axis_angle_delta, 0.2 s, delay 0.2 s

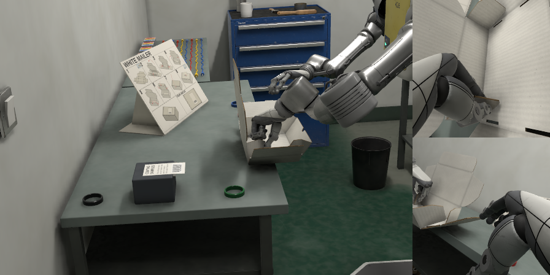R 413 -319 955, 40 55 -73, 72 30 62, 97, tips 9 -5 134, 25 107 136, 7 107 135, -11 108 131. L 548 79 914, 30 20 -93, -61 80 -2, 0, tips 17 -41 133, 18 -53 134, 7 -48 68, -11 -47 60. Base. Camera 686 1707 1580, 2 -94 -35, -100 1 -6

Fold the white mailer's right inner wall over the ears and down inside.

right position: -0.7 2.8 -4.5; rotation: 0.37 0.17 -0.91 17.3; gripper: 9.6; thumb: 0.0 0.1 0.0; index: 0.0 0.0 0.0; middle: 0.0 0.1 0.0; ring: 0.0 0.0 0.0
left position: 0.2 0.3 -0.3; rotation: 0.49 0.42 0.76 0.6; thumb: 0.5 -3.3 -1.7; index: 0.6 2.7 -1.6; middle: 0.0 0.0 0.0; ring: 0.0 0.0 0.0
base: 0.0 0.0 0.0
